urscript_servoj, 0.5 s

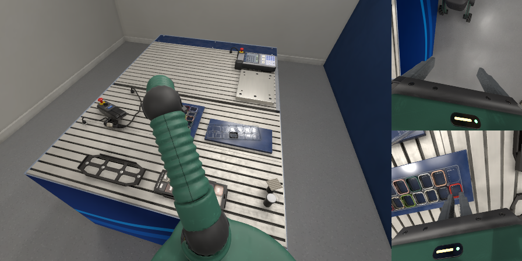R joints 47 45 -18 80 15 57 -69, 338 -640 85, 1 0 -100, -2 100 0, 14. L joints -10 50 0 21 0 109 10, 596 100 336, 0 0 -100, 0 100 0, 110. Torso joints 642. Base. Head -74 48. Camera 55 -79 777, 18 -64 -75, -96 -27 0
servoj([0.8157, 0.7894, -0.3114, 1.3909, 0.2701, 0.9968, -1.2115]) # right
rq_move(222) # right
servoj([-0.1737, 0.8670, 0.0070, 0.3751, -0.0052, 1.8995, 0.1765]) # left
rq_move(0) # left
set_torso([0.642])
set_base([0.000, 0.000, 0.0000])
set_head([-1.2986, 0.8429])

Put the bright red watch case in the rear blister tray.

servoj([0.8259, 0.8385, -0.2983, 1.4031, 0.2824, 0.9371, -1.2140]) # right
rq_move(254) # right
servoj([-0.1736, 0.8664, 0.0071, 0.3763, -0.0052, 1.8988, 0.1765]) # left
set_base([0.000, 0.000, 0.0003])
